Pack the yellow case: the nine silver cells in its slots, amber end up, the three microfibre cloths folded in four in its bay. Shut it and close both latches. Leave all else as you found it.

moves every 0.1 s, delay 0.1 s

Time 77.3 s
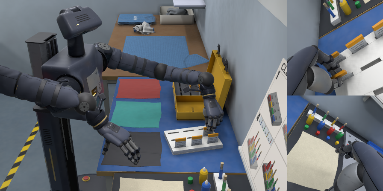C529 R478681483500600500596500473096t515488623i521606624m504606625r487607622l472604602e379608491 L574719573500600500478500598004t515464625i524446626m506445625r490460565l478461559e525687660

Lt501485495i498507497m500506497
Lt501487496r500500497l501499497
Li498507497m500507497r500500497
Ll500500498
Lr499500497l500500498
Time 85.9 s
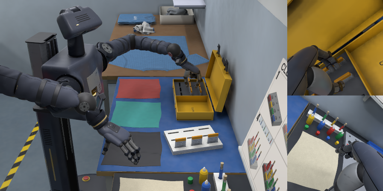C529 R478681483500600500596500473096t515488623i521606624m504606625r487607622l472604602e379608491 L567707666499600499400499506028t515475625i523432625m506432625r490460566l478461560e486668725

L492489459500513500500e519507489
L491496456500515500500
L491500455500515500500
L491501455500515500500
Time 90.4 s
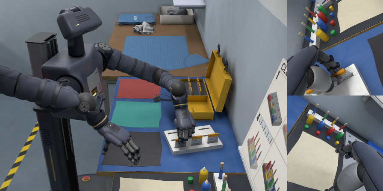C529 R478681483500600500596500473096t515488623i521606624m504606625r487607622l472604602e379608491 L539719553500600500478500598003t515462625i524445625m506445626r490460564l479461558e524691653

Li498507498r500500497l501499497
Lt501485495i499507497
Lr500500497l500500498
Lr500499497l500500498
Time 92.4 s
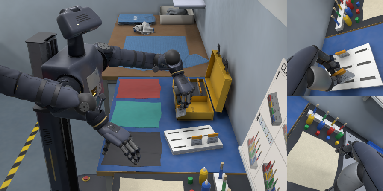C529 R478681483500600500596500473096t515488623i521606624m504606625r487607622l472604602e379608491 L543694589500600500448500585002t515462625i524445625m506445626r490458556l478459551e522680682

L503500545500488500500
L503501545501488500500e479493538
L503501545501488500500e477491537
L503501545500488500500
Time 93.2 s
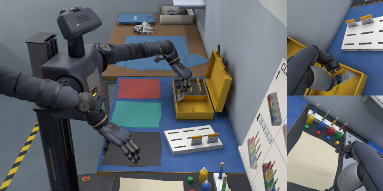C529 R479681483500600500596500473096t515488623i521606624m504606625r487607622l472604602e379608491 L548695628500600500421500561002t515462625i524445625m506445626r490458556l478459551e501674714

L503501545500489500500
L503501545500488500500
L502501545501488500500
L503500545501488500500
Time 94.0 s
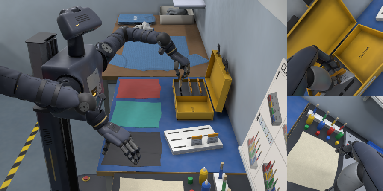C529 R478681483500600500596500473096t515488623i521606624m504606625r487607622l472604602e379608491 L552696669500600500404500528002t515462625i524445625m506445626r490458556l478459551e472655731

L503500545500488500500
L503501544500488500500
L503501544501488500500
L503504544501488500500e483489501
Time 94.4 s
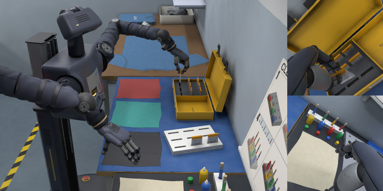C529 R478681483500600500596500473096t515488623i521606624m504606625r487607622l472604602e379608491 L554696686500600500401500512002t515462625i524445625m506445626r490458556l478459551e462646733

L503510541500489499500e487493500
L502519528500493499500
L501527513500496500500
L500526504
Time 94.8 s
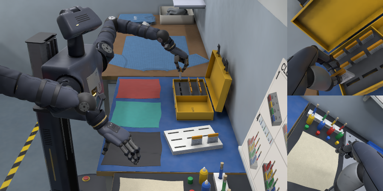C529 R478681483500600500596500473096t515488623i521606624m504606625r487607622l472604602e379608491 L555704699501600500400501501002t515462625i524445625m506445626r490458556l478459551e459644733

L500520500
L500510499
hold
L499500500
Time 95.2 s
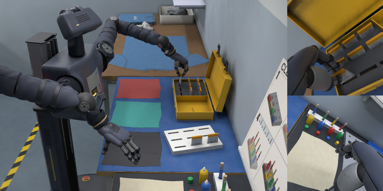C529 R478681483500600500596500473096t515488623i521606624m504606625r487607622l472604602e379608491 L556709699501600500400501500002t515462625i524445625m506445626r490458556l478459551e460644733

hold
L500500500
L499502499502502499500t502485494i498508497r500499499
L498504498503503499500
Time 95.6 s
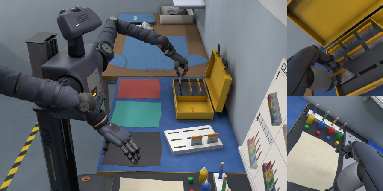C529 R479681483500600500596500473096t515488623i521606624m504606625r487607622l472604602e379608491 L555710698501600502400501502002t515462625i524445625m506445626r490457556l478459551e459644733

L499505499503502499500
L500505500
L500505500
L500505500
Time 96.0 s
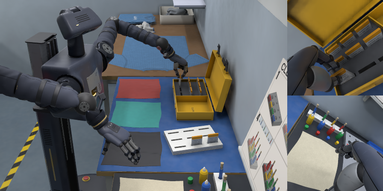C529 R478681483500600500596500473096t515488623i521606624m504606625r487607622l472604602e379608491 L555712698502600504400502503002t515462625i524445625m506445626r490457556l478459551e460644733

L500505500
L500506500
L500505500
L499505500
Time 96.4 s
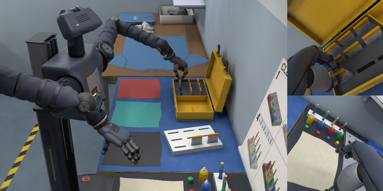C529 R479681483500600500596500473096t515488623i521606624m504606625r487607622l472604602e379608491 L555714698502600504400502503002t515462625i524445625m506445626r490457556l478459551e460645733

L499505499
L500506499
L500506500
L500505501
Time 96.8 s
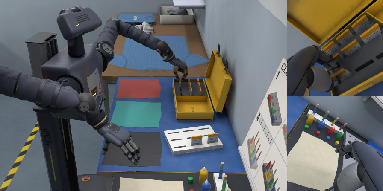C529 R478681483500600500596500473096t515488623i521606624m504606625r487607622l472604602e379608491 L555717698502600504400502503002t515462625i524445625m506445626r490457556l478459551e461645733

L500504500
L500504500
L500503500
hold
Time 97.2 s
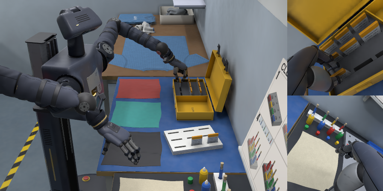C529 R478681483500600500596500473096t515488623i521606624m504606625r487607622l472604602e379608491 L555718698502600504400502503002t515462625i524445625m506445626r490457556l478459551e461646733

hold
Lt501492498i499504499m500504498
Lt500499500i500500501m500501500
Lt500502500i500498500m500498500
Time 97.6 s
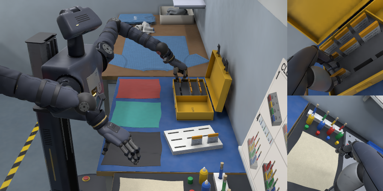C529 R478681483500600500596500473096t515488623i521606624m504606625r487607622l472604602e379608491 L555718698502600504400502503003t515463625i524445626m506445626r490457556l478459551e461646733

Lt500502500i500497500m500497500
Lt500503500i500495500m500496500
Lt500507500i500492500m500492500r500501502l500501501
Lt500510500i500490500m500489500r500502506l501502505
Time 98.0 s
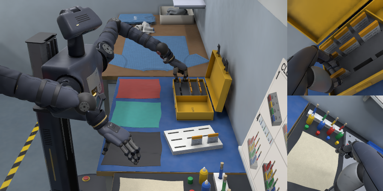C529 R478681483500600500596500473096t515488623i521606624m504606625r487607622l472604602e379608491 L555719698502600504400502503012t515467625i524439626m506440626r490457556l478459551e461646733

Lr500501504l500501504
Lm500495499r500503504l500501503
Lr500501505l500501504
Ll501501504
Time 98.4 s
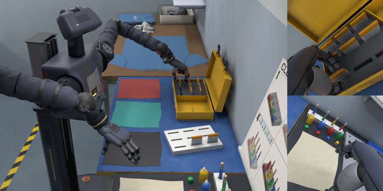C529 R478681483500600500596500473096t515488623i521606624m504606625r487607622l472604602e379608491 L555719698502600504400502503028t515475625i524432626m506431625r490461562l478461556e461646733

Ll501500504
Lr500500502
Lr500500501
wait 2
L500493500
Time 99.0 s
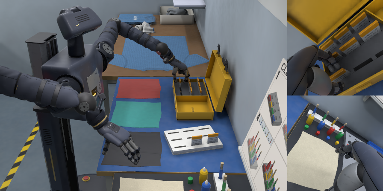C529 R478681483500600500596500473096t515488623i521606624m504606625r487607622l472604602e379608491 L555718698502600504400502503029t515475625i524432626m506431625r490460566l479461560e461646733

L500484500
L500475499
L500470495500501500500
L501472483500505500500
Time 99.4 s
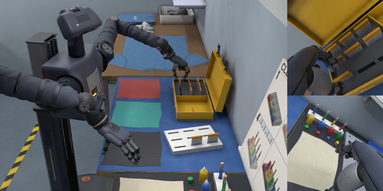C529 R478681483500600500596500473096t515488623i521606624m504606625r487607622l472604602e379608491 L555709698502600504400502504029t515475625i524432626m506431625r490460566l479461560e459644733

L502478470500508500500
L503488461499510501500
L503497457499512501500
L503500456500512500500
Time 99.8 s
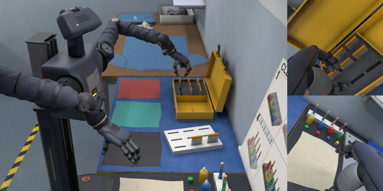C529 R478681483500600500596500473096t515488623i521606624m504606625r487607622l472604602e379608491 L555703682502600503402502518029t515475625i524432626m506431625r490460566l479461560e465649732

L502500455500512500500
L502500455500512501500
L503500456500512501500
L504500456499512500500
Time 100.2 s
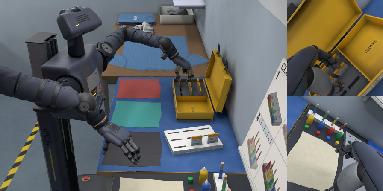C529 R478681483500600500596500473096t515488623i521606624m504606625r487607622l472604602e379608491 L556703663502600503407501535029t515475625i524432626m506431625r490460566l479461560e477660729

L503500456499512500500e532524486
L503500456500512500500e533523483
L503500455500512500500e534522480
L503500455499512501500
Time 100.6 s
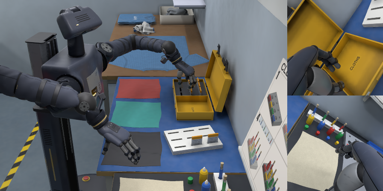C529 R478681483500600500596500473096t515488623i521606624m504606625r487607622l472604602e379608491 L556703644502600502414501552029t515475625i524432626m506431625r490460566l479461560e491670722

L503500456499512501500
L502500456500512500500
L502500456500511500500
L503500456500511500500
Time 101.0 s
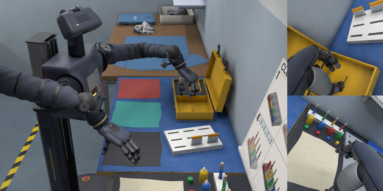C529 R478681483500600500596500473096t515488623i521606624m504606625r487607622l472604602e379608491 L556703624501600501425500566029t515475625i524432626m506431625r490460566l479461560e504678709

L503500456499512500500
L503499455499512500500
L502500456500512500500
L502500456500512500500
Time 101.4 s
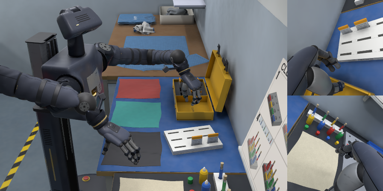C529 R478681483500600500596500473096t515488623i521606624m504606625r487607622l472604602e379608491 L557703605501600501438500578029t515475625i524432626m506431625r490460566l479461560e515682694

L503500456499512500500e520501466
L503500456499512500500
L503500456499512500500
L502500456500511500500
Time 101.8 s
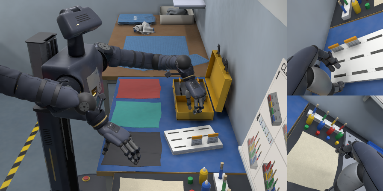C529 R478681483500600500596500473096t515488623i521606624m504606625r487607622l472604602e379608491 L557703584500600500455500589029t515475625i524432626m506431625r490460566l479461560e523683678

L503499456500511500500
L503499456499512500500
L502501456499512500500
L502509459499511500500
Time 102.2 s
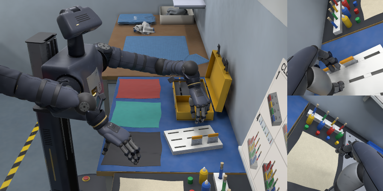C529 R478681483500600500596500473096t515488623i521606624m504606625r487607622l472604602e379608491 L558704564500600500471500596029t515475625i524432626m506431625r490460566l479461560e527682661

L502517465499509500500
L501526479500505500500
L501530492500502500500
L501526499
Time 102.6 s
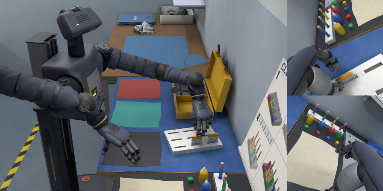C529 R478682483500600500596500473096t515488623i521606624m504606625r487607622l472604602e379608491 L558713556499600501478499598029t515475625i524432626m506431625r490460566l479461560e526685651

L500520501
L500511500
hold
hold
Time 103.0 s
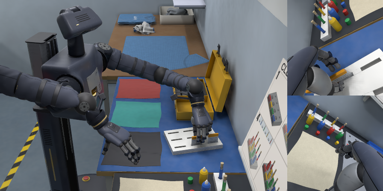C529 R478681483500600500596500473096t515488623i521606624m504606625r487607622l472604602e379608491 L558719556499600500478500598029t515475625i524432626m506431625r490460566l479461560e525688652

hold
Lt500493499i500507499m500504500
hold
Li500506500m500504501
Lt500496500i500504500m500504500
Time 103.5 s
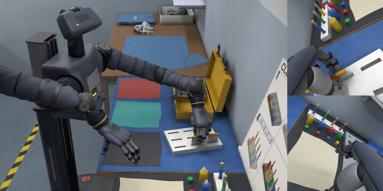C529 R478681483500600500596500473096t515488623i521606624m504606625r487607622l472604602e379608491 L558719556499600500478500598018t515469624i524438625m506435625r490460566l479461560e525688652

Li500504500m500505500
Lt500497501i500505500m500506500
Lt500496500i500505500m500505500
Lt500495500i500505500m500505500
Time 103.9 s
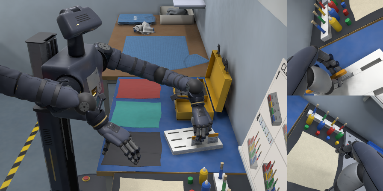C529 R478681483500600500596500473096t515488623i521606624m504606625r487607622l472604602e379608491 L558719556499600500478500598009t515466625i524443626m506441626r490460566l479461560e525688652

Lt500494500i500506500m500505500
Lt500499500i500501500m500505500
Lt500498499i499502499m500501499
Lt500492497i499504498m500502498l500500499
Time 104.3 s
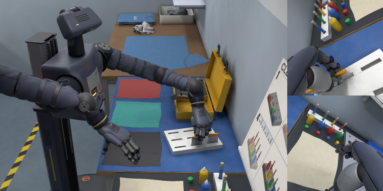C529 R478681483500600500596500473096t515488623i521606624m504606625r487607622l472604602e379608491 L558718556500600500478500598005t515465625i524446626m506445626r490460566l479461560e525688652

Lt501486496i499506498m500503498r500500497l500500497
Lt502484495i498507498m500506498l501500497
Lm499506497r500500497
Lt501487495i498508497m499507497r500500497l501499498
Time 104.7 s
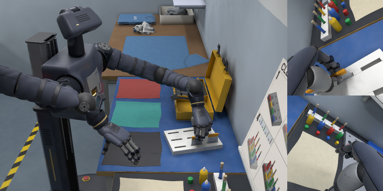C529 R478681483500600500596500473096t515488623i521606624m504606625r487607622l472604602e379608491 L558719556499600500478500598003t515462625i524446626m507444626r490460563l479461557e525688652

Ll501500498
Lr500500497l500500498
Lt502486495r500500497l500500498
L500495501
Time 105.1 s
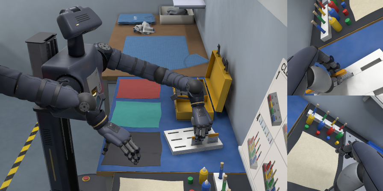C529 R478681483500600500596500473096t515488623i521606624m504606625r487607622l472604602e379608491 L558719556499600500478500598002t515463624i524446626m506445625r490460560l479460554e525688652

L500488501r500499497l500499498
L500479500
L499472500e506484499
L500464501r500499499l500499499e507479499
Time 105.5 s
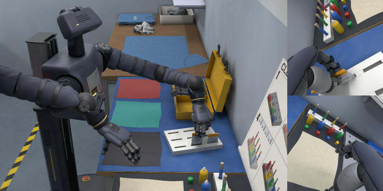C529 R478681483500600500596500473096t515488623i521606624m504606625r487607622l472604602e379608491 L558711556499600500478500598002t515463624i524446626m506445625r490459557l478459552e527684651

L500459503
L499461511500497500500
L498472525500492500500r499499499l500499499
L498484537500489500500
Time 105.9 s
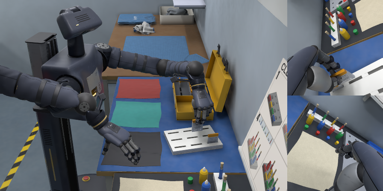C529 R478682483500600500596500473096t515488623i521606624m504606625r487607622l472604602e379608491 L558695562500600500473500596002t515463624i524446626m506445625r490459557l478458551e529677655

L497494544500487500500
L497500545500486500500
L497501545500486500500
L496501545500487500500
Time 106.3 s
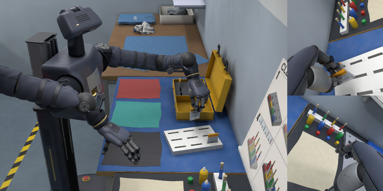C529 R479681483500600500596500473096t515488623i521606624m504606625r487607622l472604602e379608491 L557694581500600499454501589002t515463624i524446626m506445625r490458556l478458551e526679673

L497500545500487500500
L497501545501486501500
L497501545501486501500e482495537
L497501545501487500500
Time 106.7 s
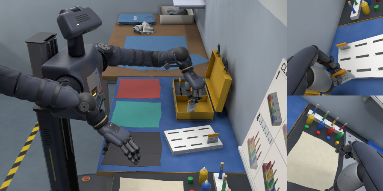C529 R479681483500600500596500473096t515488623i521606624m504606625r487607622l472604602e379608491 L557695601500600500437501577002t515463624i524446626m506445625r490458556l478458551e519678690

L497501545500487500500
L497501545500486500500
L497501545500486500500
L497501545501487501500
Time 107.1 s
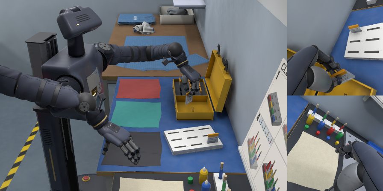C529 R479681483500600500596500473096t515488623i521606624m504606625r487607622l472604602e379608491 L556695623501600499421501561002t515463624i524446626m506445625r490458556l478458551e509676705

L497501544501487501500
L497500544500486500500
L496501545500486500500
L496500545500487500500
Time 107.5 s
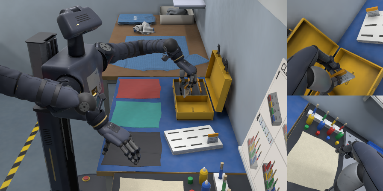C529 R478681483500600500596500473096t515488623i521606624m504606625r487607622l472604602e379608491 L556696642501600500410501543002t515463624i524446626m506445625r490458556l478458551e496671718

L497500545500487500500
L497501545501486500500
L497501545501486500500
L497501545500486500500
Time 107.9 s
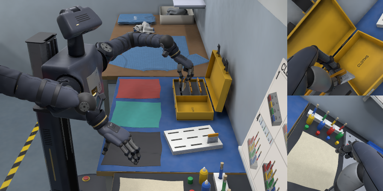C529 R479681483500600500596500473096t515488623i521606624m504606625r487607622l472604602e379608491 L555696661501600500403501524002t515463624i524446626m506445625r490458556l478458551e481662728

L497500545500486500500
L497503544500487500500
L497507543500487500500
L498515535500489500500e480486503
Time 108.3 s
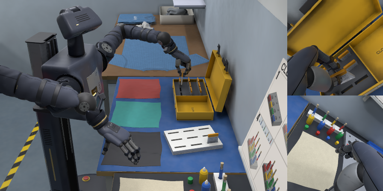C529 R478681483500600500596500473096t515488623i521606624m504606625r487607622l472604602e379608491 L555697678501600500400501507002t515463624i524446626m506445625r490458556l478458551e468651732

L499524520501494500500
L500527508
L500524502
L500515500
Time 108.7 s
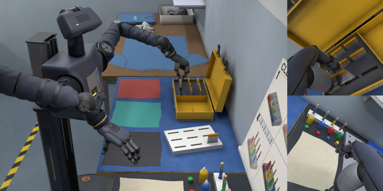C529 R479681483500600500596500473096t515488623i521606624m504606625r487607622l472604602e379608491 L555708684501600501400501501002t515463624i524446626m506445625r490458556l478458551e466650732

L499506499
hold
hold
hold
L500501500499498499500
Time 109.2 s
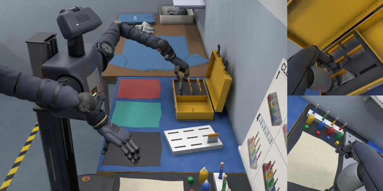C529 R478681483500600500596500473096t515488623i521606624m504606625r487607622l472604602e379608491 L555709684501600501400501501002t515463624i524446626m506445625r490458556l478458551e466650732

L500503499499496497500
L499505499499496497500
L499505500499498498500
L500505500
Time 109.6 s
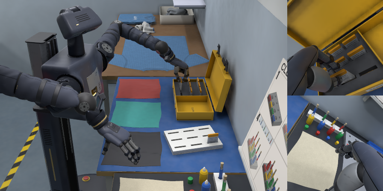C529 R478681483500600500596500473096t515488623i521606624m504606625r487607622l472604602e379608491 L555711684505600499400505497002t515463624i524446626m506445625r490458556l478458551e465649733

L500505500
L500505500
L500505500
L500506500
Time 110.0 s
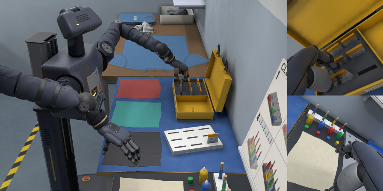C529 R478681483500600500596500473096t515488623i521606624m504606625r487607622l472604602e379608491 L555713683505600499400505497002t515463624i524446626m506445625r490458556l478458551e466650732

L500506500
L500505500
L500505500
L500505500
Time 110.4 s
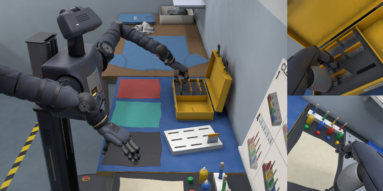C529 R478681483500600500596500473096t515488623i521606624m504606625r487607622l472604602e379608491 L555716683505600499400505497002t515463624i524446626m506445625r490458556l478458551e466650732

L500505500
L500505500
L500505500
L500504500
